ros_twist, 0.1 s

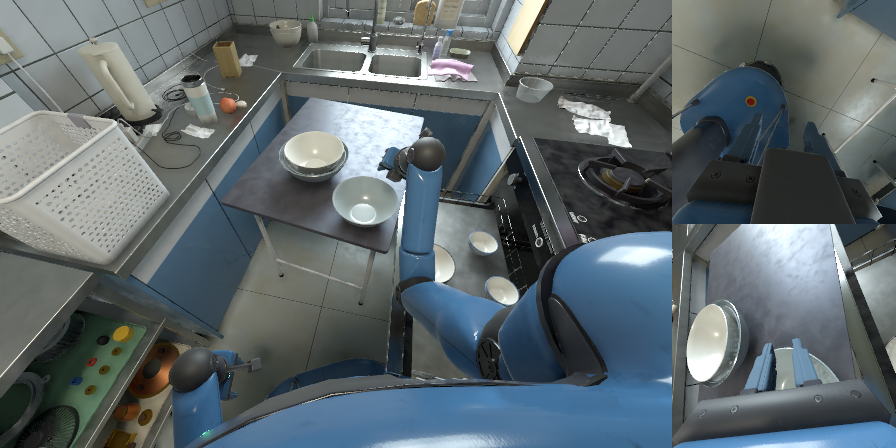R 623 -317 456, 69 0 -73, -44 -80 -41, 25. L 230 222 197, 2 0 -100, 97 -26 2, 60. Base. Head -15 53. Camera 102 -19 948, 58 -16 -80, -26 -97 0

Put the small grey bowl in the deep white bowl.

right_twist: {linear: {x: -0.237, y: -0.066, z: -0.020}, angular: {x: 0.02, y: -0.10, z: 0.00}}
right_gripper: {position: 0.028}
left_twist: {linear: {x: 0.000, y: 0.000, z: 0.000}, angular: {x: 0.00, y: 0.00, z: 0.00}}
left_gripper: {position: 0.060}
cmd_vel: {linear: {x: 0.000, y: 0.000}, angular: {z: 0.00}}
head: {pan: 0.00, tilt: 0.00}
